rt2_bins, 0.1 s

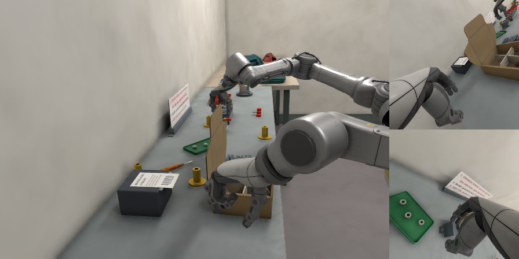R 701 -304 126, -10 -14 -98, 89 -46 -3, 44, tips 14 21 134, 25 80 135, 7 81 135, -11 43 71. L 517 448 155, 17 -8 -98, -90 40 -19, 45, tips 14 -20 134, 25 -81 135, 7 -81 135, -11 -43 72. Base. Camera 419 958 509, 29 -90 -33, -96 -29 -7

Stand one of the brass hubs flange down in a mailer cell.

0 136 112 128 125 131 123 146 128 128 128 128 128 128 128 128 128 128 128 128 128 128 128 128 128 128 145 128 128 128 128 128 128 128 128 128 128 128 128 128 128 128
